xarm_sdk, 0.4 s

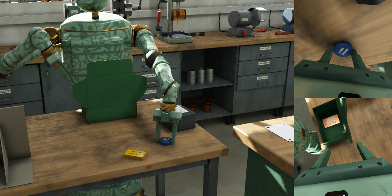R 416 -162 234, 0 50 -86, 100 1 1, 82. L 722 224 17, 22 -12 -97, 51 86 1, 54. Base. Camera 2008 -108 644, -93 18 -32, 20 98 -2
right.set_servo_cartesian([416.1, -161.7, 233.9, 179.4, -30.1, 90.8])
right.set_gripper_position(630)
left.set_servo_cartesian([721.8, 224.0, 17.3, 179.7, 14.5, 149.1])
left.set_gripper_position(419)
base.move(0.0, 0.0, 0.0)

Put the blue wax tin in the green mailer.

right.set_servo_cartesian([416.9, -229.6, 234.2, 179.4, -30.1, 90.8])
left.set_servo_cartesian([721.7, 224.4, 64.7, 179.6, 14.4, 149.1])
left.set_gripper_position(344)
base.move(0.2, 0.1, 0.0)
